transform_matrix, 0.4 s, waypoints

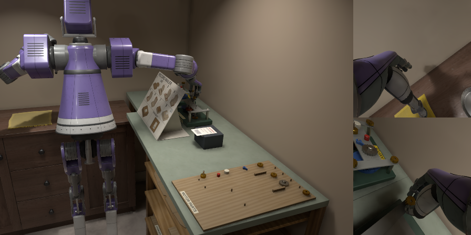R 238 -669 110, 0 0 -100, 54 -84 0, 19, tips 16 30 123, 23 65 125, 6 65 124, -10 40 63. L 496 175 245, 0 0 -100, -100 0 0, 96, tips 15 12 123, 21 -106 124, 4 -106 125, -13 -107 122. Base. Camera -1455 -59 725, 88 -26 -39, -27 -96 4
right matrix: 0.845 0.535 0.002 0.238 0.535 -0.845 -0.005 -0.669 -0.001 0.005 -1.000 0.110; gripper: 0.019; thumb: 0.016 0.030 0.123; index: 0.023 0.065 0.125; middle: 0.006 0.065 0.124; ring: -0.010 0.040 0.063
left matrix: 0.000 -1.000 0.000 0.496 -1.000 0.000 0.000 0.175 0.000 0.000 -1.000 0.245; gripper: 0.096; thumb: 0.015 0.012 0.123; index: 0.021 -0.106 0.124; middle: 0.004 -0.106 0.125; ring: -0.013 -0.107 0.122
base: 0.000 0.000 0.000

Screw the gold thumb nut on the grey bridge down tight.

right matrix: 1.000 -0.010 0.000 0.240 -0.010 -1.000 0.003 -0.669 0.000 -0.003 -1.000 0.110; gripper: 0.004; thumb: 0.016 0.045 0.119; index: 0.022 0.058 0.123; middle: 0.006 0.058 0.122; ring: -0.010 0.040 0.060
left matrix: -0.001 -1.000 0.000 0.496 -1.000 0.001 0.000 0.175 0.000 0.000 -1.000 0.245
